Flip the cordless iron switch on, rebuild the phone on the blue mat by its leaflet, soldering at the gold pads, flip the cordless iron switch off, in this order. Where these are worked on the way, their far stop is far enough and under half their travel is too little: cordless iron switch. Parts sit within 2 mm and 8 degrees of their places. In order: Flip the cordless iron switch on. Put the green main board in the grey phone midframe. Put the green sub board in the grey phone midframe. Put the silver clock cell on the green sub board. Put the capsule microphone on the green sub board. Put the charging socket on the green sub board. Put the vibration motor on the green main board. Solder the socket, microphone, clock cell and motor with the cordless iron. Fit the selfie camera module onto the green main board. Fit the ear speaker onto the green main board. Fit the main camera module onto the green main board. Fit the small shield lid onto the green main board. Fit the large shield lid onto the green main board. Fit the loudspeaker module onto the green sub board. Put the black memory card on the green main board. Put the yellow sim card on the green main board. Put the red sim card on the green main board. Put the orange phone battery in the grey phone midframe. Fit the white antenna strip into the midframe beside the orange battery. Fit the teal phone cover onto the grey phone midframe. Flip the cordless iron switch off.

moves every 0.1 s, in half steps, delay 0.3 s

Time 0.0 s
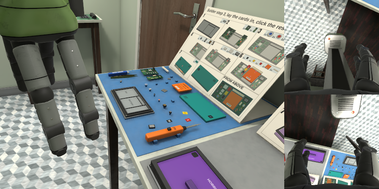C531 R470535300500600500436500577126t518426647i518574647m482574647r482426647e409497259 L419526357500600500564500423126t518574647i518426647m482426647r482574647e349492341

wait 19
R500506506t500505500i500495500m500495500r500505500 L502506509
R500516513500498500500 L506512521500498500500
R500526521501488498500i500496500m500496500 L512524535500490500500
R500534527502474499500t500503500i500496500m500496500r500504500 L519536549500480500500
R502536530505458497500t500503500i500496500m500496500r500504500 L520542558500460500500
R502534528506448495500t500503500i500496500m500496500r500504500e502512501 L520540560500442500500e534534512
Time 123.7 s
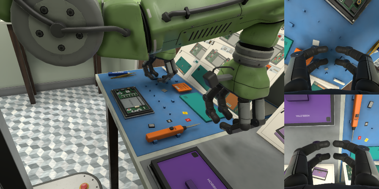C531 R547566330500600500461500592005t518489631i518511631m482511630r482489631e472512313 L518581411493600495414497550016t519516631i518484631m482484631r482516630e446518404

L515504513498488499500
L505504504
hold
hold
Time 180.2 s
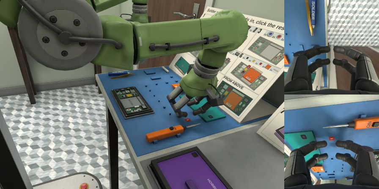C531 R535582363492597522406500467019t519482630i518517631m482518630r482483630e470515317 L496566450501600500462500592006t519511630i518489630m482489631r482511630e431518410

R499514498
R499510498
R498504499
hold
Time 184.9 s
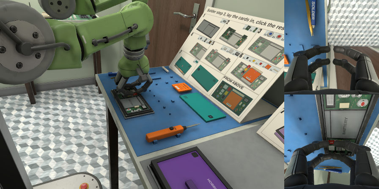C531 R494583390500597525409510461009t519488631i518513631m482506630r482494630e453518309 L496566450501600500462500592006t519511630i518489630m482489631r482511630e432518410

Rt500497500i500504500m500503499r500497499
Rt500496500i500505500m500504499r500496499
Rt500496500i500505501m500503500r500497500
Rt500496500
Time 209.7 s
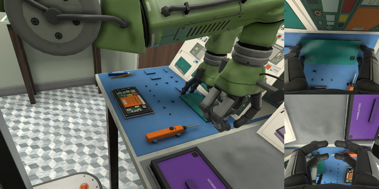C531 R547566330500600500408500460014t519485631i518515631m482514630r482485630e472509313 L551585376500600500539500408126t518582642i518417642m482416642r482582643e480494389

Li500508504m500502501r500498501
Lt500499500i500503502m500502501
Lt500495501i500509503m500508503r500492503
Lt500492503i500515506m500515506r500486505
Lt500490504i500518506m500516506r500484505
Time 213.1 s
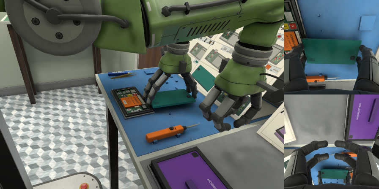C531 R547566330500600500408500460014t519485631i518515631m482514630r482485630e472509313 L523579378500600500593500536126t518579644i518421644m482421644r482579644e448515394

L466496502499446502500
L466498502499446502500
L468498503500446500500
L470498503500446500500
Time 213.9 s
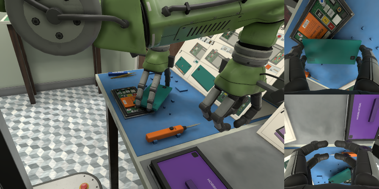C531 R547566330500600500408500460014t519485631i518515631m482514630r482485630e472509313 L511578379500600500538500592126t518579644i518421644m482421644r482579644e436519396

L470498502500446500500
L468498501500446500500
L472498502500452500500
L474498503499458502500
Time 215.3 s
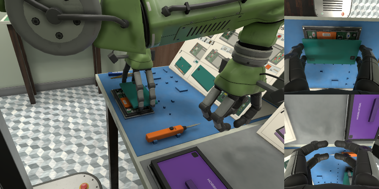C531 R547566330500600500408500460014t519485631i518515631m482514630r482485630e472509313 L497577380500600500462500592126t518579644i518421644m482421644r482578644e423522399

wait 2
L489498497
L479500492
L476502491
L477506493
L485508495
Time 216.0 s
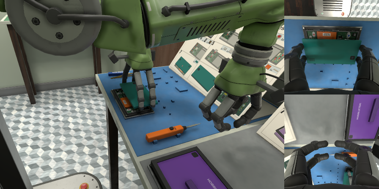C531 R547566330500600500408500460014t519485631i518515631m482514630r482485630e472509313 L497577380500600500462500592126t518579644i518421644m482421644r482578644e422522399

L490510497
L494512498
L496512499
L498508499
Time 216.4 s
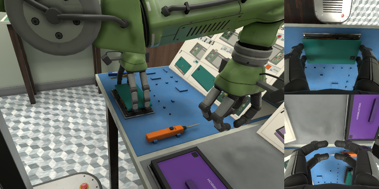C531 R547565330500600500408500460014t519485631i518515631m482514630r482485630e472509313 L493579378500600500462500592126t518579644i518421644m482421644r482578644e419522399

L498506499t500494502i500511504m500510504r500487505
Lt500498501i500504502m500503502r500496502
Lt500501500i500499500m500499500r500501500
Lt500501499i500499499m500499499r500501499
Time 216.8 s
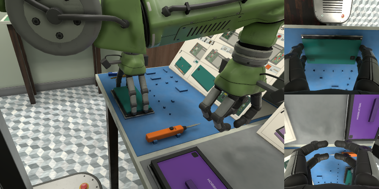C531 R547566331500600500408500460014t519485631i518515631m482514630r482485630e472509313 L493581378500600500462500592126t518579644i518421644m482421644r482578644e419523400

Lt500502499i500498499m500498499r500501499
Lt500502498i500498498m500498498r500502498
Lt500503498i500497498m500497498r500503498
Lt500503498i500497498
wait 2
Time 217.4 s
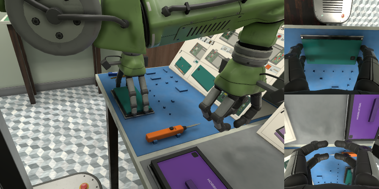C531 R547566331500600500408500460014t519485631i518515631m482514630r482485630e472509313 L492582378500600500462500592126t518582642i518418642m482418642r482581642e418523400

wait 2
L499492502502500501500
L499484502t500495503i500504502m500504502r500498501
L500478500t500490506i500509505m500509505r500492504
L498478499t500487506i500513506m500512506r500489506
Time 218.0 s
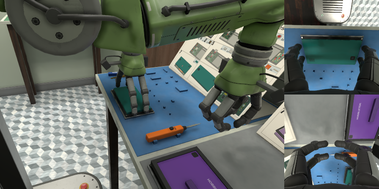C531 R547566331500600500408500460014t519485631i518515631m482514630r482485630e472509313 L492581378500600500462500592126t518584640i518416641m482416641r482583641e418523400

L498486499t500490503i500511504m500511504r500490505
Lt500493501i500510502m500510502r500491503
L500498500r500493501
Lt500498500i500505500m500505500r500495500
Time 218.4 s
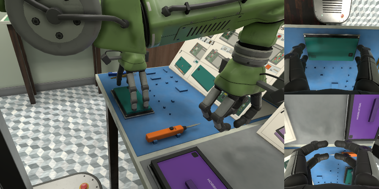C531 R547566330500600500408500460014t519485631i518515631m482514630r482485630e472509313 L493577378500600500462500592126t518573646i518425645m482425646r482576645e419522399

Lt500497500r500496500
hold
Lt500499501i500504501m500504501r500496501
Lt500490503i500519503m500519503r500482503
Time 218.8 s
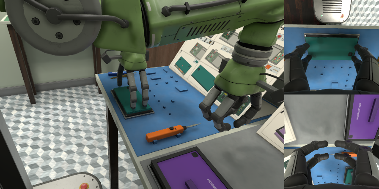C531 R547566331500600500408500460014t519485631i518515631m482514630r482485630e472509313 L493577378500600500462499592118t518568647i518434647m482434647r482567647e419522399

Lt500499501i500504501m500503501r500497501
Lt500490501i500514501m500514501r500486501
L498500501t500504498i500489498m500489498r500509498
L498502501i500490498m500490498
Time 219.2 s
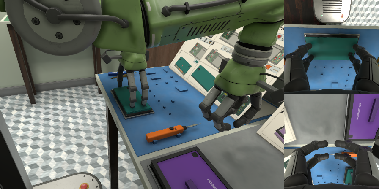C531 R547566330500600500408500460014t519485631i518515631m482514630r482485630e472509313 L493577378500600500462499592101t518561649i518444648m482445649r482557649e419522399

L498506499r500511498
L498508499
L498512499
L498514501
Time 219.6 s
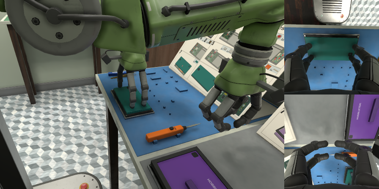C531 R547566330500600500408500460014t519485631i518515631m482514630r482485630e472509313 L493578378500600500462499592110t518563647i518438647m482438648r482562648e419522399

L498520501
L495524503
R500500500 L495524503
hold
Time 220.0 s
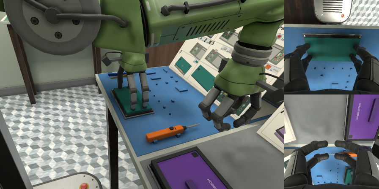C531 R547565330500600500408500460014t519485631i518515631m482514630r482485630e472509313 L493579378501600500461500592114t518565647i518436647m482436647r482565647e419522399

Li500499500
hold
R499500502t500503500i500497500m500498500r500503500 L495520503i500498500m500498499
R493502508t500505500i500495500m500495500r500505500 L495506503
R483506516t500505500i500495500 L495492503t501498500r500498500
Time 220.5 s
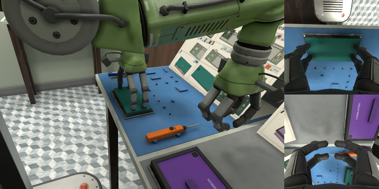C531 R546565330500600500408500460014t519485631i518515631m482514630r482485630e472509313 L493579378501600500461500592114t518566646i518436646m482436647r482566646e419523399

R464514529504500501500t500504500i500495500m500495500r500505500 L496484507m500499500r500499500
R444520542506500502500t500504500i500495500m500495500r500505500 L497478516m500500501
R419526549511502505500t500504500i500495500m500495500r500505500 L499480539t500501500i500501500r500501500
R404530549517502507500t500504500i500496500m500496500r500505500 L499484565m500501500
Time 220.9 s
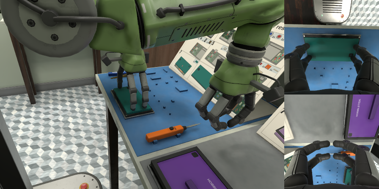C531 R544567333500600500408500460004t519490631i518510631m482510630r482489631e470509313 L493578378500600500462500592114t519564647i518434646m482434646r482564647e419523399

R409528538521500508500t500501499i500497499m500498499r500502499 L502484592m500501500
R426522526519500508500t500502498i500495498m500496498r500504498 L504482612
R452520515513500506500t500502498i500495497r500504497 L507482623
R475518507 L507482623
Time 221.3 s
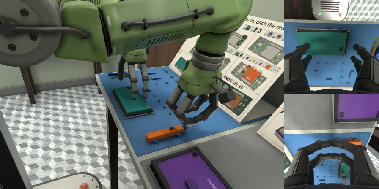C531 R527572343496600509408500461000t519493632i518507632m482507631r482493631e459512311 L493574388500600500462500592114t519565647i518435646m482435647r482565647e418522400

R491512502m500496498r500504498 L505480623
L505480623
L505480623
Ri500497498 L504482620
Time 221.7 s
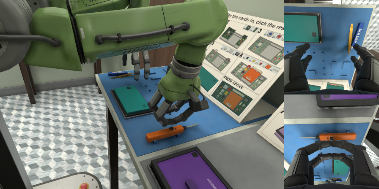C531 R519576346493598516408500461000t519493631i518505631m482506631r482494631e451514308 L495570414500600499462501592114t519565647i518435646m482435647r482565647e419521401

Rm500497498 L502484605
Rr500503498 L502486584
L502490557
Rt500501498 L502492534
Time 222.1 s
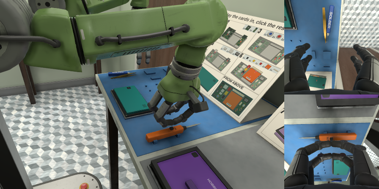C531 R519577346493598516408500461000t519493631i518506631m482506631r482494631e451514308 L496567439500600499462501592114t519565647i518435646m482435647r482565647e427519405

Ri500497498 L500496515
Rt500501499
hold
hold
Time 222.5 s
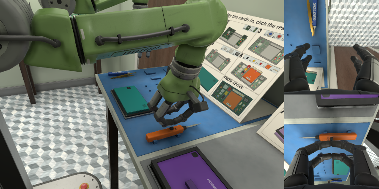C531 R519577346493598516408500461000t519493630i518505631m482506630r482494631e451514308 L496565450500600500462500592114t519565647i518435646m482435647r482565647e432517410

Rm500498498
hold
R499500498r500502498
hold
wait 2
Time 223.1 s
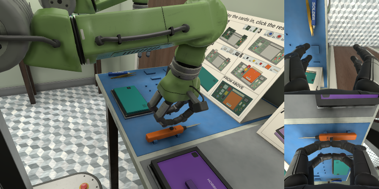C531 R519577346493598516408500461000t519492630i518505630m482506630r482494630e451514308 L496565450500600500462500592114t519565647i518435646m482435647r482565647e432517410

R500508500500498500500
R502518501i500498498
R500520500
R498516499m500498499
R494510498i500498499
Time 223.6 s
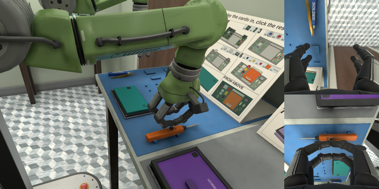C531 R519577346493598516408500460000t519492630i518505630m482506630r482493630e451514308 L496565450500600500462499592114t519565647i518435646m482435647r482565647e432517410

R491508495t500503499i500495498m500495498r500505498
R489506495
R489506495
R489506495
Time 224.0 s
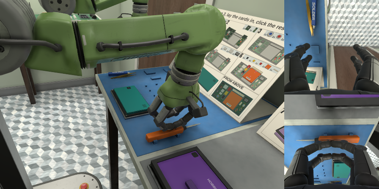C531 R519580346494599516408500460000t519493629i518506629m482506630r482493630e451514308 L496565450500600500462500592114t519565647i518435646m482435647r482565647e432517410

R489506495i500495499
R490502497m500495498r500506498
R492496498t500504500i500495499m500494498
R496486499r500506497
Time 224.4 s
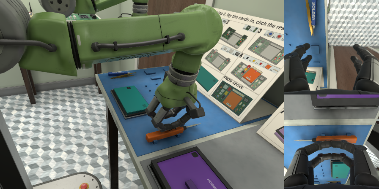C531 R518580345494599516408500460000t519493629i518505629m482506630r482494630e450514308 L496565450500600500462500592114t519565647i518435646m482435647r482565647e432517410

R502478501m500494497
R503482503
R500492500
hold
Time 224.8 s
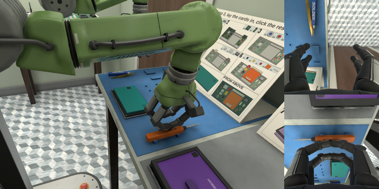C531 R517578345493598516408500460000t519494631i518505631m482506631r482494631e449514308 L496565450500600500462499592114t519565647i518435646m482435647r482565647e432517410

hold
R500486500t500503498
R500472500t500498499i500500498m500500498r500500498
R498456499t500489501i500511500m500510500r500490500
R496448499t500484500i500518500m500517500r500483500
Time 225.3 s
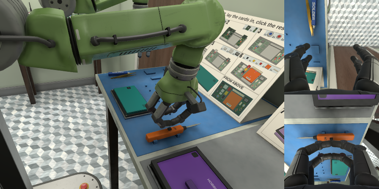C531 R517577345493598516408500460000t519494631i518506631m482506631r482494631e449514308 L496565450500600500462499592114t519565647i518435646m482435647r482565647e432517410

R498440499t500485501m500516501r500484501
R500438500t500492500r500490500
R500444500t500498500m500504500
R499456498t500500499i500501500
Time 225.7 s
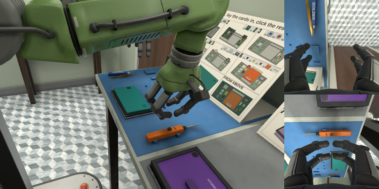C531 R517569345493598516408500460013t519484631i518514630m482513630r482486630e449512308 L496565450500600500462499592114t519565647i518435646m482435647r482565647e432517410

R499468498
R498478499
hold
R498496499
